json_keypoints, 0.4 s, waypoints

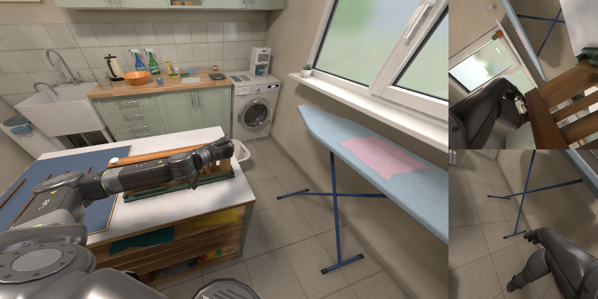R 212 -397 665, -3 -3 -100, 95 -30 -2, 96, tips 15 -12 123, 21 106 124, 4 106 125, -13 107 122, -28 104 102. L 523 191 1052, 96 24 -17, -24 97 1, 10, tips 14 -29 124, 15 -63 125, 7 -45 63, -10 -42 56, -22 -42 51. Base. Head 20 40. Camera 79 29 1423, 71 26 -66, 34 -94 -1
{"right": {"points": [216.3, -393.3, 785.3, 156.8, -380.3, 666.8, 267.6, -414.6, 664.2], "thumb": [15.0, -12.1, 123.1], "index": [21.1, 105.7, 124.2], "middle": [4.0, 106.3, 125.3], "ring": [-12.5, 106.7, 121.6], "little": [-28.1, 104.4, 102.2]}, "left": {"points": [408.1, 162.2, 1072.5, 519.2, 205.5, 1052.6, 526.4, 176.8, 1052.3], "thumb": [14.3, -29.3, 123.8], "index": [15.2, -63.2, 125.1], "middle": [6.9, -44.6, 62.5], "ring": [-9.9, -42.4, 55.8], "little": [-21.8, -41.8, 50.8]}, "base": [0.0, 0.0, 0.000], "head": [0.349, 0.698]}

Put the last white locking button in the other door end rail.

{"right": {"points": [216.4, -393.1, 785.3, 157.0, -380.2, 666.7, 267.8, -414.6, 664.3], "thumb": [14.9, -12.0, 123.1], "index": [21.1, 105.6, 124.3], "ring": [-12.6, 106.7, 121.6]}, "left": {"points": [408.4, 162.0, 1071.0, 519.6, 204.9, 1050.9, 526.6, 177.2, 1050.7], "thumb": [14.2, -28.7, 123.9], "index": [15.2, -63.3, 125.1], "middle": [6.9, -44.7, 62.5], "ring": [-10.1, -41.9, 56.4], "little": [-21.1, -41.0, 51.3]}, "base": [0.0, -0.1, 0.000]}
